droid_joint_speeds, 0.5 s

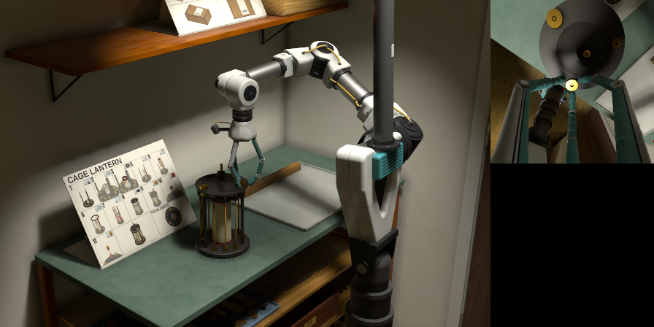R joints 122 18 -102 99 -65 83 -18, 428 61 235, 0 0 -100, 9 -100 0, 31, tips 0 -22 200, 19 10 199, -19 11 199. Torso joints 299. Base. Camera -777 1592 1108, 57 -73 -38, -79 -61 0

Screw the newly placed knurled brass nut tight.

[-0.20, 0.01, 0.23, -0.02, -0.16, 0.18, -2.04, 0.83, 0.000, 0.000, 0.000, 0.000, 0.000, 0.000, 0.000, 0.000, 0.000, 0.001, 0.000, 0.000, 0.000]
